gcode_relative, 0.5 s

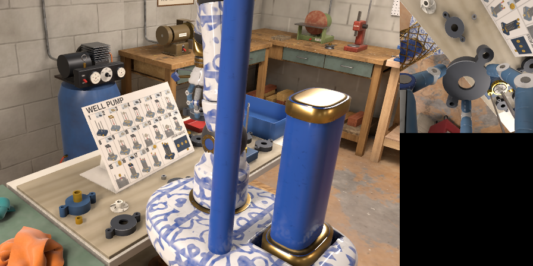R 335 -236 276, 0 1 -100, 42 -91 -1, 68, tips 0 -42 146, 36 21 146, -37 21 146. Base. Camera -469 722 737, 59 -70 -40, -75 -66 4

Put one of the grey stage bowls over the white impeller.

G91 G1 X13.8 Y-139.5 Z19.6 A-0.3 B0.0 C-13.9 S52.9
